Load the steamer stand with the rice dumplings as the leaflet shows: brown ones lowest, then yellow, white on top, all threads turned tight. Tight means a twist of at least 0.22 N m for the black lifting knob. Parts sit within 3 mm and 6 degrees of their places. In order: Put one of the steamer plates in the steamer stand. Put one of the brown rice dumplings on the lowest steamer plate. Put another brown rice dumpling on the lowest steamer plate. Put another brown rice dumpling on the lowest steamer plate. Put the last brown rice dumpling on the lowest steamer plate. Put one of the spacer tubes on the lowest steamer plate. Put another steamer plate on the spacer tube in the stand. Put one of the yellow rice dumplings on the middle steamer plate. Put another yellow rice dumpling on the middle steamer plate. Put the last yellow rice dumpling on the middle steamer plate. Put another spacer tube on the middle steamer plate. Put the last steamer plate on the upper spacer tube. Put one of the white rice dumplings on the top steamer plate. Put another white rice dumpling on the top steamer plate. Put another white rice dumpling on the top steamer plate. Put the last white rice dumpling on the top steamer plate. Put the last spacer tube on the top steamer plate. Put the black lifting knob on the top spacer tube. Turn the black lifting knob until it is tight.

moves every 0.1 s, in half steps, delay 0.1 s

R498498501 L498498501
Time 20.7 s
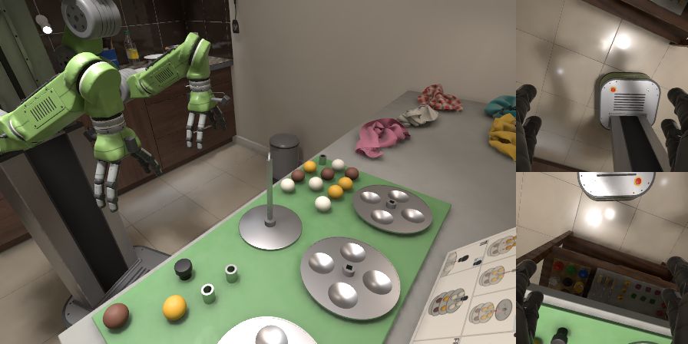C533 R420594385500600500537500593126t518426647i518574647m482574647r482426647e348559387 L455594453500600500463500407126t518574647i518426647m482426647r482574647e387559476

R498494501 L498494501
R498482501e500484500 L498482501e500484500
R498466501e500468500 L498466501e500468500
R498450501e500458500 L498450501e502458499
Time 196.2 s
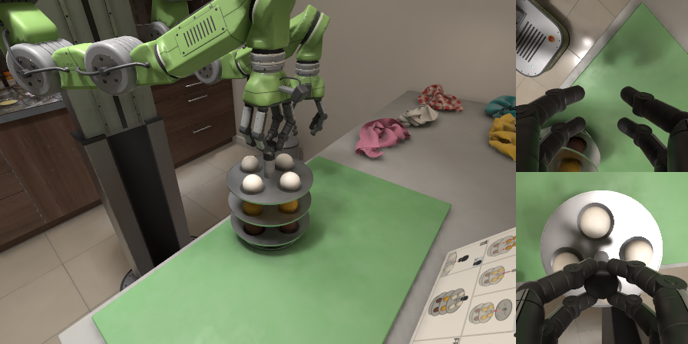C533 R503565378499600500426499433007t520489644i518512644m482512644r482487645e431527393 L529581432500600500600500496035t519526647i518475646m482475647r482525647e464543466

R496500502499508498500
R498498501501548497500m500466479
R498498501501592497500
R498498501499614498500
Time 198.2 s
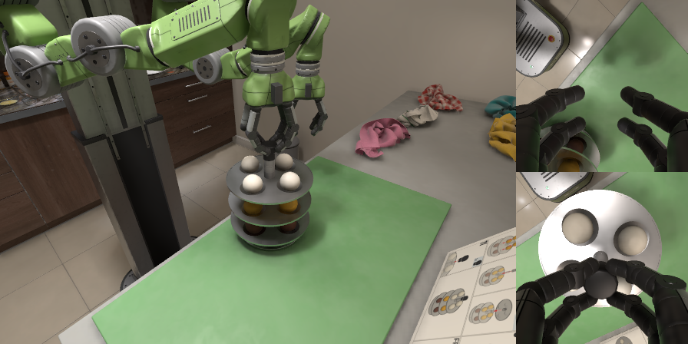C533 R503566378501600500598499521005t520490643i518512644m482512644r482488644e428518393 L529581432500600500600500496035t519526647i518475646m482475647r482525647e464543466

R494498500501618502500e504498498
R494498502501618502500e504496498
R494498502501618502500e504498498
R494498502502616499500e504500498
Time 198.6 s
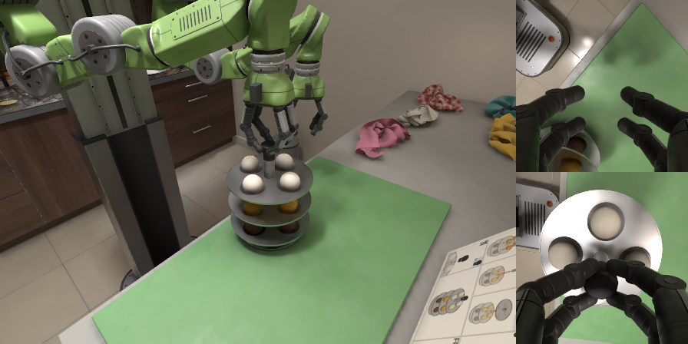C533 R503566378500600499579499439005t520490643i518512644m482512644r482488644e428518393 L529581432500600500600500496035t519526647i518475646m482475647r482525647e464543466

R494498502502616499500e501498497
R494498502502618499500e504498498
R495498504502618499500e504496498
R497498503502618499500e501496497
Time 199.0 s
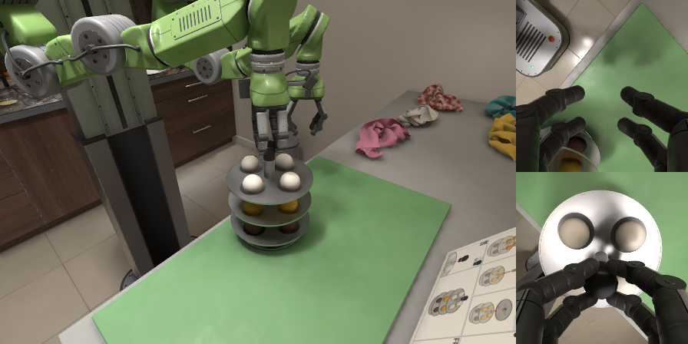C533 R503566378500600499506499400005t520490643i518512644m482512644r482488644e428518393 L529581432500600500600500496035t519526647i518475646m482475647r482525647e464543466

R497498503502610499500
R497498503501570497500
R497498503501526497500
hold
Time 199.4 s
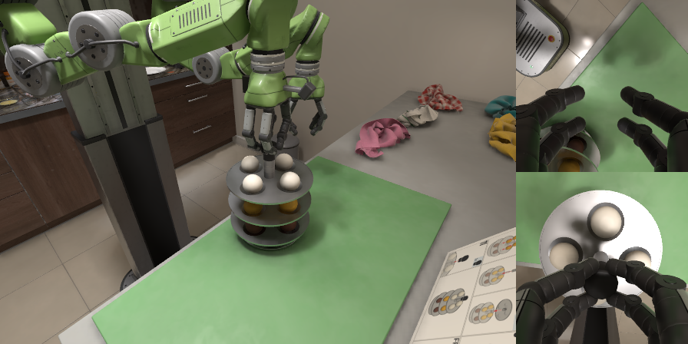C533 R503566378499600499446499416005t520490643i518512644m482512644r482488644e428516393 L528581432500600500600500496035t519526647i518475646m482475647r482525647e464543466

hold
Ri500466478m500467480r500534478
R499496503t499513493i500475486m500476487r500526486
Rt499499500i500495497m500495498r500506497
R496496502t499488503i500510502m500510503r500491502
Rt499486503i500512502m500513503r500488502
R496498502502492499500t498486503i500513502m500514503r500488502
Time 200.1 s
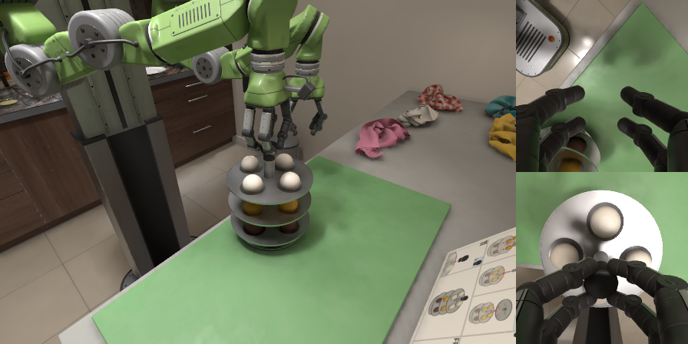C533 R503565378500600500446499416011t520487644i518514645m482513644r482486645e428515393 L528581432500600500600500496035t519526647i518475646m482475647r482525647e464543466

R498498501500454500500t498494501i500507501m500507501r500493501
R497498499500412500500t499500500i500502500m500501500r500498500e507522497 Le502498499
R497498499500390500500t500502500i500499500r500501500
R496500500500384500500
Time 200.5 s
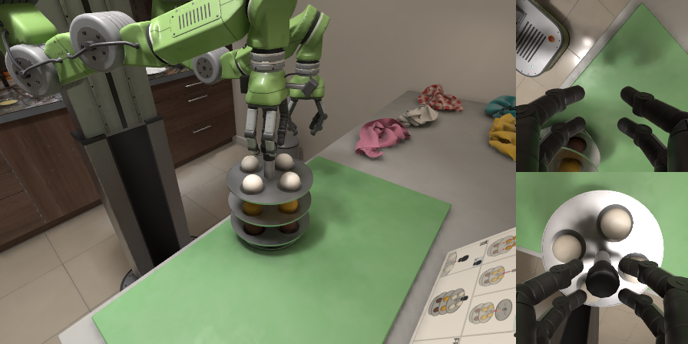C533 R503565378500600500475500403034t518475647i518525646m482525647r482475647e428517393 L529581432500600500600500496035t519526647i518475646m482475647r482525647e464543466

R496498500500384500500
R496500500500386500500
R497498499500386500500
R498498501500384500500
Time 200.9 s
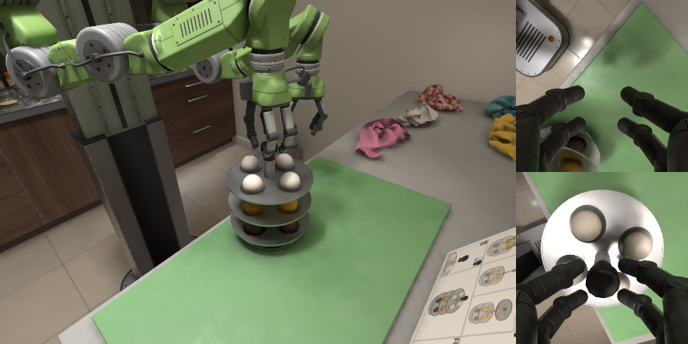C533 R503565378500600500556500417032t519476647i518524646m482524647r482476647e429522393 L529581432500600500600500496035t519526647i518475646m482475647r482525647e464543466

R498498501500384500500e504504498
R496500500500386500500
R496500500500386500500e502500499
R496500500500384500500e502496499 Le502506499
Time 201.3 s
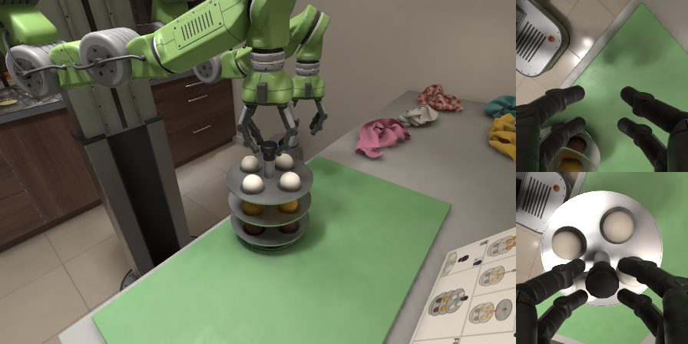C533 R503565378500600500599500486032t519476647i518524646m482524647r482476647e430524393 L529581432500600500600500496035t519526647i518475646m482475647r482525647e464542466

R497496499500384500500
R496500500500386500500e506502498
R498498501500386500500e504498498
R496498502500386500500e502498499
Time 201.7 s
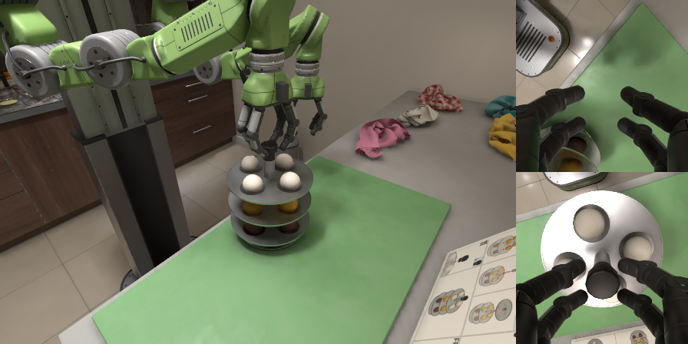C533 R503565378500600500577500564032t519476647i518524646m482524647r482476647e430524393 L529581432500600500600500496035t519526647i518475646m482475647r482525647e464543466

R496498500500384500500e504500498
R496498500500386500500e502500499
R497498499500386500500e502500499
R498498501499384498500e502500499
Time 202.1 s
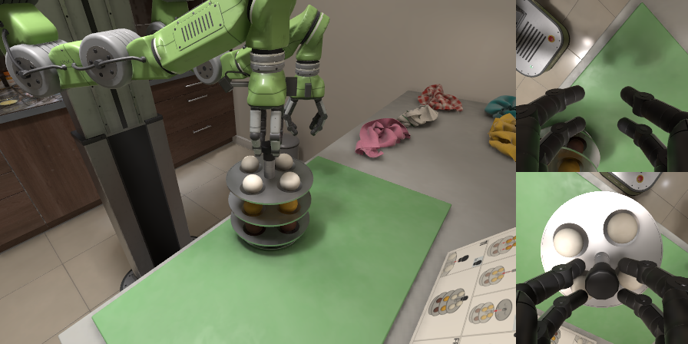C533 R503565378500600500504500600032t519476647i518524646m482524647r482476647e430524393 L529581432500600500600500496035t519526647i518475646m482475647r482525647e464543466

R496500500499384498500e502498499
R496500500500386500500e502500499
R496498500500386500500e504500498
R496498502500386500500t500503500i500498500m500497500r500503500e502500499
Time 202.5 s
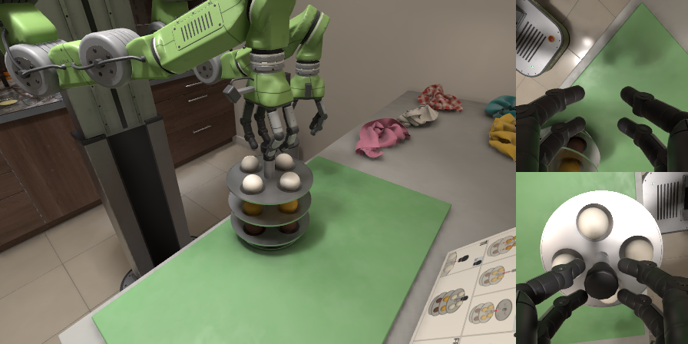C533 R503565378500600500428500569032t519476647i518524646m482524647r482476647e430524393 L529581432500600500600500496035t519526647i518475646m482475647r482525647e464543466

R496498502499384498500t500508500i500492500m500492500r500508500e502500499
R497498499499392498500t500504500i500497500m500497500r500503500
R497498499500432500500t500509497i500487496m500487496r500513496
R496498500500474500500t500502500i500498500m500498500r500502500
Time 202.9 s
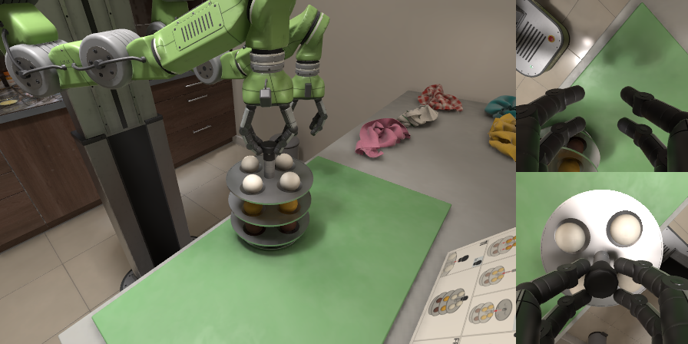C533 R503565378500600500400500494021t519482647i518519646m482519647r482481647e430524393 L529581432500600500600500496035t519526647i518475646m482475647r482525647e464543466

R496500500t500504501i500497501m500497501r500503501
Rt500505499i500494498m500494498r500507498
R496502500t500516492i500477489m500477489r500524488
Rt500524486i500465479m500466479r500535478
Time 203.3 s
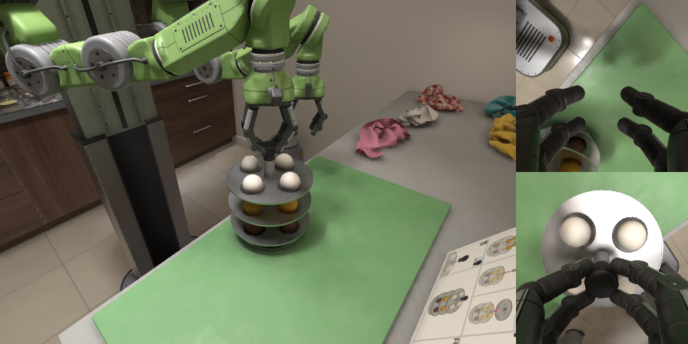C533 R503565378500600500401500483014t519485647i518515646m482515646r482485646e430525393 L529581432500600500600500496035t519526647i518475646m482475647r482525647e464543466

Rt499518490i500474486m500475486r500527485
Rt499518491i500473486m500475486r500527485
Rt499519490i500472484m500473485r500529483
Rt499520489i500470482m500471483r500531482
R496498500500508500500i500469482r500531481
R496498500500550500500t499521488i500469481m500470482r500532480
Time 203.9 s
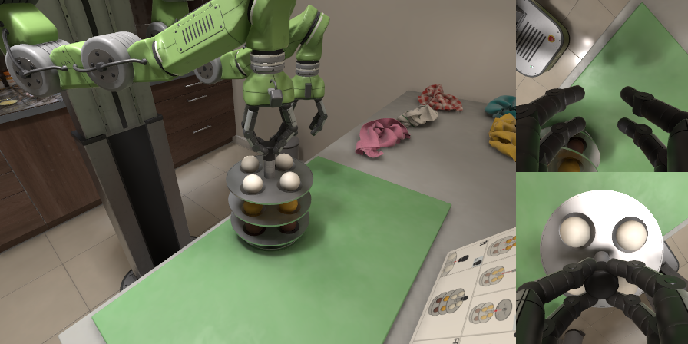C533 R503566378500600500401500484008t519488645i518512644m482511644r482488644e430525393 L529581432500600500600500496035t519526647i518475646m482475647r482525647e464543466

R496498500500594500500t499522487i500467479m500468480r500534478
R496498500499616498500t499523487i500466478r500535478
R496498500499620498500m500467480
R496498500500620500500t498523487m500467479r500535477
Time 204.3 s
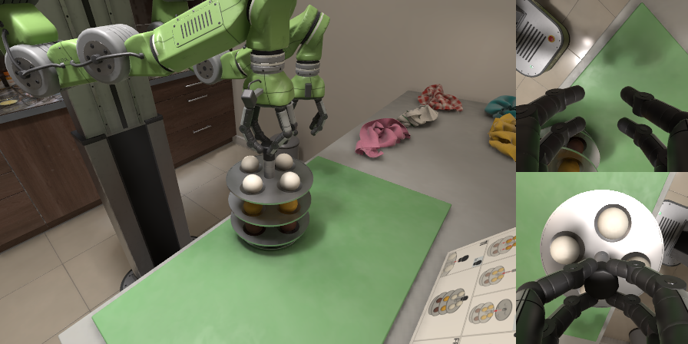C533 R503566378500600500412500548007t520489644i518512644m482511644r482488644e429522393 L529581432500600500600500496035t519526647i518475646m482475647r482525647e464543466

R496498500500622500500m500466478
R496498500500622500500t498520488i500467479m500468479r500534478e500486500
R495498498500620500500i500468481m500468480r500533480e502498499
R495498498500622500500t498519489i500469481m500469481e504502498
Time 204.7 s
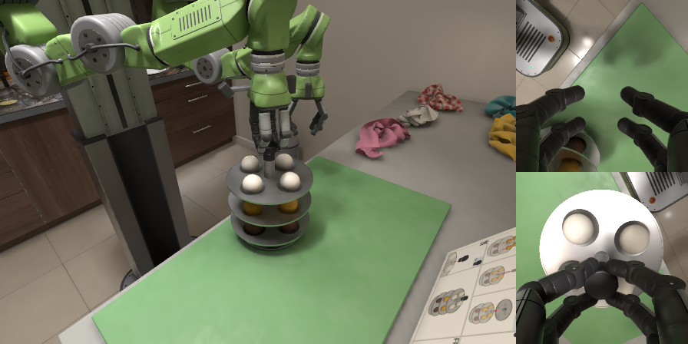C533 R503566378500600500481500598005t520490644i518511644m482511644r482488644e428517393 L529581432500600500600500496035t519526647i518475646m482475647r482525647e464543466

R495498498500622500500e502500499
R495498498500622500500e502500499
R493498499500620500500r500532481e502500499
R494498500500622500500e504502498
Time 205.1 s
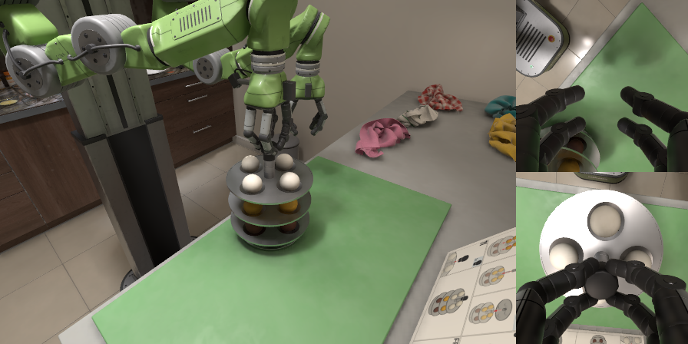C533 R503566378500600500564500577005t520491644i518511644m482511644r482488644e428517393 L529581432500600500600500496035t519526647i518475646m482475647r482525647e464543466

R494498500500622500500e502500499
R494498500500622500500e502498499
R494498500500614500500e504500498
R494498500500574500500t498518490i500470482m500470481r500531481
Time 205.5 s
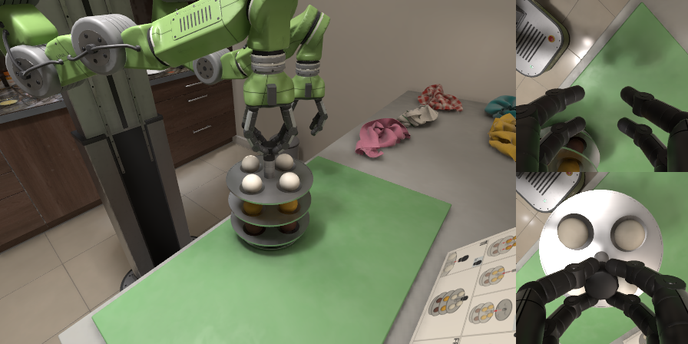C533 R503566378500600500600500500005t520491643i518511644m482511644r482489644e428517393 L529581432500600500600500496035t519526647i518475646m482475647r482525647e464543466

hold
hold
R494498500500502500500m500470482
R494498500500508500500
R494498500500532500500
